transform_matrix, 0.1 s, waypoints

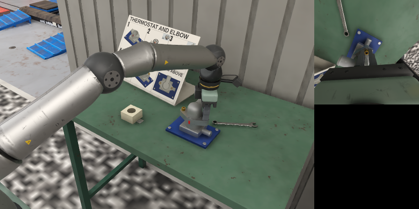R 710 -225 96, 0 0 -100, -85 -53 0, 12. Base. Camera -43 -569 704, 66 49 -57, 59 -81 0
matrix: 0.533 -0.846 -0.001 0.710 -0.846 -0.533 0.000 -0.225 -0.001 0.001 -1.000 0.096; gripper: 0.012
base: 0.000 0.000 0.000

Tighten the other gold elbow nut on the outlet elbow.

matrix: -0.146 -0.989 0.000 0.711 -0.989 0.146 0.002 -0.227 -0.002 0.001 -1.000 0.096; gripper: 0.006
